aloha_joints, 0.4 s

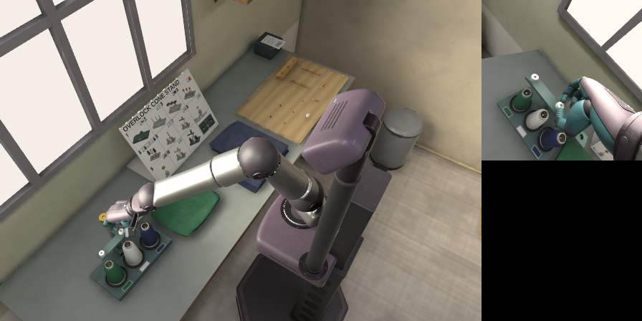R joints -62 32 -26 95 7 16 18, 506 386 229, 3 8 -100, 93 37 6, 5, tips 19 32 107, 19 60 108, 6 45 63, -10 43 56, -22 42 51. Torso joints 711. Base. Camera -122 676 1363, 32 -51 -79, -84 -54 1
[-1.080, 0.559, -0.453, 1.665, 0.121, 0.282, 0.314, 0.05, 0.019, 0.032, 0.107, 0.019, 0.060, 0.108, 0.006, 0.045, 0.063, -0.010, 0.043, 0.056, -0.022, 0.042, 0.051, 0.711, 0.000, 0.000, 0.000]

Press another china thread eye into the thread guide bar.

[-1.083, 0.562, -0.455, 1.666, 0.121, 0.280, 0.318, 0.00, 0.019, 0.040, 0.103, 0.020, 0.051, 0.103, 0.006, 0.045, 0.063, -0.010, 0.043, 0.056, -0.022, 0.042, 0.051, 0.711, 0.000, 0.000, 0.000]
